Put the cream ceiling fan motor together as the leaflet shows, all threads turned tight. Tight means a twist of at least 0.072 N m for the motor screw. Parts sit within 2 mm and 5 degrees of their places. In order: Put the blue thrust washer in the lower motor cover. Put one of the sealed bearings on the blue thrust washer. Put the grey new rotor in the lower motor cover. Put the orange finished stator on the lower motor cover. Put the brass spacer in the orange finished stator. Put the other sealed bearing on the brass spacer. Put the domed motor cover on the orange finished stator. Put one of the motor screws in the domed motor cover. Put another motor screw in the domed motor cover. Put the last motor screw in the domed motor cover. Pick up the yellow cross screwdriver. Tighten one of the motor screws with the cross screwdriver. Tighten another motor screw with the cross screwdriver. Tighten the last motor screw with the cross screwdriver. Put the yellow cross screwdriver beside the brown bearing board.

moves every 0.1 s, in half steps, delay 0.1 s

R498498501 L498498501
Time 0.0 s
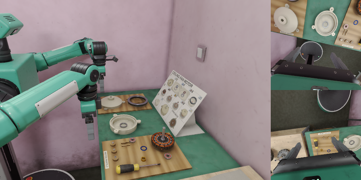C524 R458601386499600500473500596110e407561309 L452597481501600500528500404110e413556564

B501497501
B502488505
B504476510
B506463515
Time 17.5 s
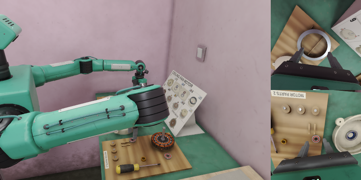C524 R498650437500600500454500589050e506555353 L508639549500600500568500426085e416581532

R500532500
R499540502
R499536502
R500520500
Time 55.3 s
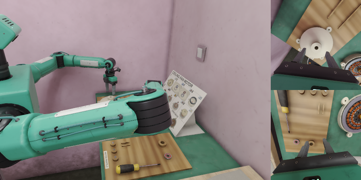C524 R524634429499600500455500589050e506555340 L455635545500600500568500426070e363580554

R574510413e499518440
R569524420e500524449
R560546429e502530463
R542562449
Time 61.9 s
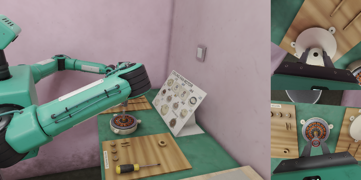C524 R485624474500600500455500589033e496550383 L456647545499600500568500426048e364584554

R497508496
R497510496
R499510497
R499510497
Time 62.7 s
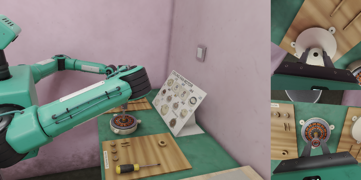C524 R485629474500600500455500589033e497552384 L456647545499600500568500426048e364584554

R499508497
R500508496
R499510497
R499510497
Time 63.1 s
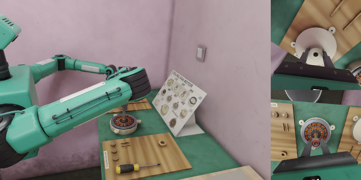C524 R485631474500600500455500589033e497553384 L456647545499600500568500426048e364584554

R499510497
R499510497
R499510497
R499510497
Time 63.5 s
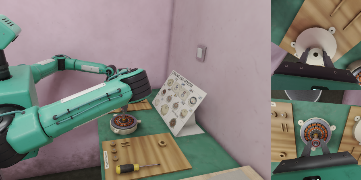C524 R485633474500600500454500589033e497554385 L456647545499600500568500426048e364584554

R500512496
R500516496
R499516497
hold
hold
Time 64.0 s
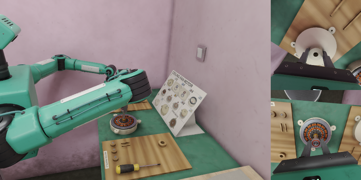C524 R485634474500600501455499589033e497555385 L456647545499600500568500426048e365584554

R501500498500500500500
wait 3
R499498497
hold
hold
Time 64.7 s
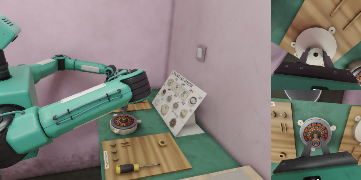C524 R485634474500600501454499589033e497555385 L456647545499600500568500426048e364584554

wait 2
R499506497500500500510 L499476497501504498500
R500510496500500500509 L501452498501508498500
R500494496 L503428495501510498500
R497468496 L502422490500510500500
R497468496 L501430489500508500500
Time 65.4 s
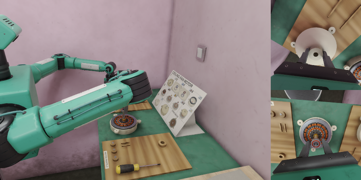C524 R485633475500600500455500589042e497554384 L456638545500600500563500423048e364581554

R497484496 L502448492500506500500
L500474496500504500500
L501488498
hold
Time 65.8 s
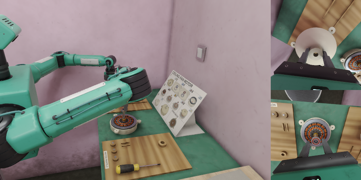C524 R485630475500600500455500589042e497553384 L456630544500600500560500420048e364579554

R499498497500500500480
R498498495
hold
hold
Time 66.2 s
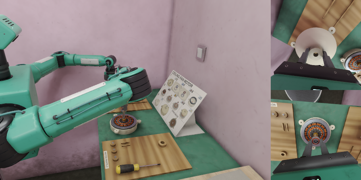C524 R485630474500600500455500589022e497553384 L457630544500600500560500420048e365579554

R499500497
R499506497
R499514497
R499520497
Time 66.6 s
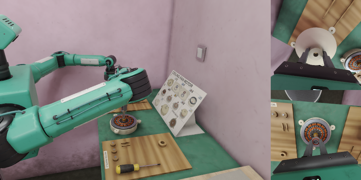C524 R485632475500600500455500589022e497554384 L457630544500600500560500420048e365579554

R499526497
R499536497
R499542497
R500550496
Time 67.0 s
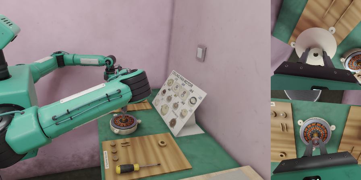C524 R485634475500600501455499589022e497556385 L456630543500600500560500420048e365579554

R500550496
R500550496
R500550496
R500550496
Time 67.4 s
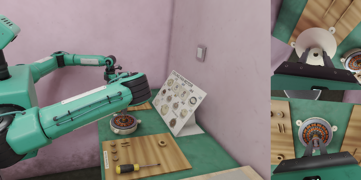C524 R485639475500600501454499589022e498559385 L456630544500600500560500420048e365579554

R500550496
R500550496
R500550496
R500550496
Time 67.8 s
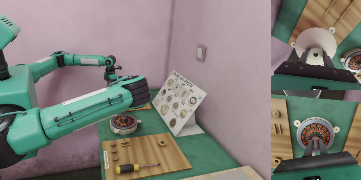C524 R485644475500600501454499589022e498562386 L456630544500600500560500420048e365579554

R499548497e498522514
R499544497
hold
hold
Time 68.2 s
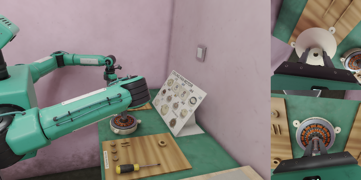C524 R485645475500600500454500589022e498562387 L456630543500600500560500420048e365579554

hold
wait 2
L504496502
L505498503
hold
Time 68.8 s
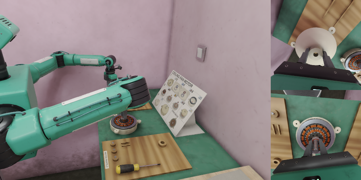C524 R485645475500600500455500589022e498562387 L456630544500600500560500420048e365579554

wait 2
R500532496
R500520496
R500508496
R500492496500500500500 L500488496
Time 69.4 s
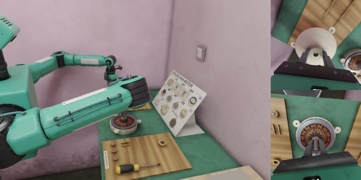C524 R485645475500600500454500589022e498561387 L457631544500600500560500420048e365579554

R500474496 L502462490
R497452496 L507434481
R496436494 L519428456
R496432489500498500500 L532442431e549474490
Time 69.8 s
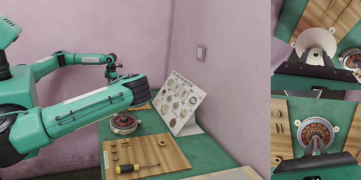C524 R485639475500600500454500589022e498557385 L458622542500600500560500420048e368576554

R497450470500494500500 L545466413e567480485
R496476443500488500500 L551484407e573488481
R493502415500486500500e523488431 L550496404
R489520396500486500500e527496420 L550496404
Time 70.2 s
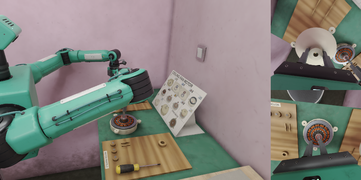C524 R484631467500600500450500586022e500552375 L468617525500600500560500420048e382572550

R488530388500486500500e525500414 L548496403
R488534388500484500500 L550498404
R490532389500484500500 L550496404
R488532388500484500500 L549496406
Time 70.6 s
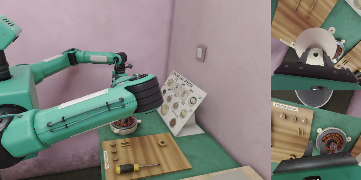C524 R482637444500600500440500580022e505553356 L479617505500600500560500420048e397571543

R488532388500486500500e509510409 L548496408
R488532388498486499500 L546496411
R489530391498484499500 L536500428
R489528396500486500500 L524504449
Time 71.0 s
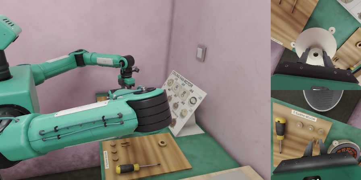C524 R480644422500600500432500573022e506555337 L489617486500600500560500420048e412571534

R490524413500488500500 L510502474
R491518438498492499500e494510451
R494510466
R497502488498498499500
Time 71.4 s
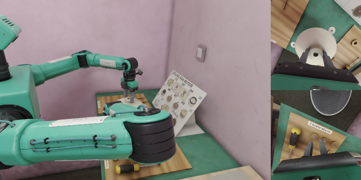C524 R478648405500600500427500568022e505557324 L491618481500600500560500420048e414571533

hold
L498496499
hold
hold
hold
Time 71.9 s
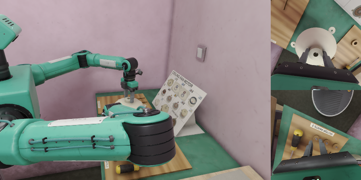C524 R478649405500600500426500567022e505557323 L491618482500600500560500420048e414571533

hold
L496494500
R496500500 L494494499
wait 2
R497498501
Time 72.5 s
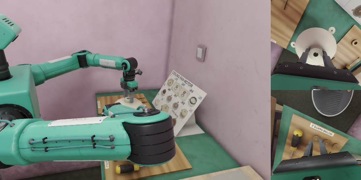C524 R478649405500600500426500567022e505557324 L491618482500600500560500420048e414571533

hold
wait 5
L486510491
R498498499 L475524482
L468530478
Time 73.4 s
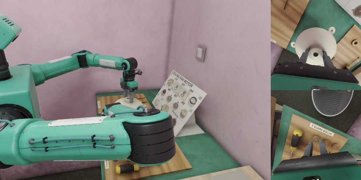C524 R478649405500600500426500567022e505557324 L490620481500600500560500420048e413573533

L470526479
L478522485
L486518491
L493514497
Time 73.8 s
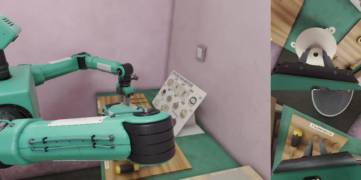C524 R478649405500600500426500567022e505557324 L485626477500600500560500420048e412575535

L495512497
L496512498
L498512499
hold
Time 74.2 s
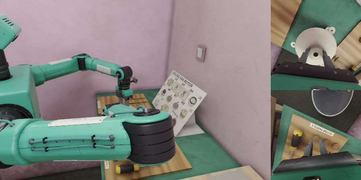C524 R478649405500600500426500567022e505557324 L484630477500600500560500420048e412577535

hold
hold
hold
hold
L498516499
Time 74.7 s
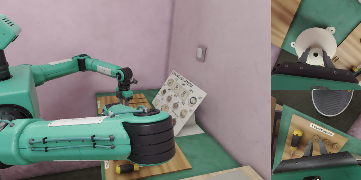C524 R478649405500600500426500567022e505557324 L484631477500600500560500420048e412577535

L498534499
L496538500
L496526500
L496518498
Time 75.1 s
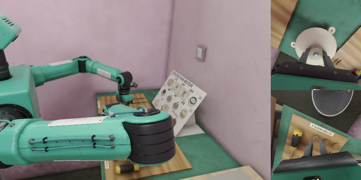C524 R478649405500600500426500567022e505557324 L484638477500600500560500420048e412581535

L498514499
L498512499
L497510501
L497506501
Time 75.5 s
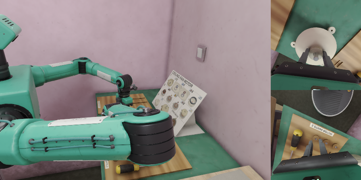C524 R478649405500600500426500567022e505557324 L485641477500600500560500420048e412583535

hold
hold
hold
R498516499
R498534499
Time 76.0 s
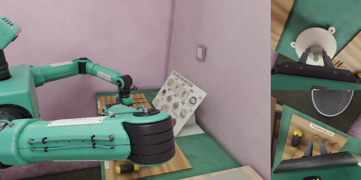C524 R478649405501600500426500567022e505558324 L485641477500600500560500420048e412583534

R498540499
R498530499
R498516499
hold
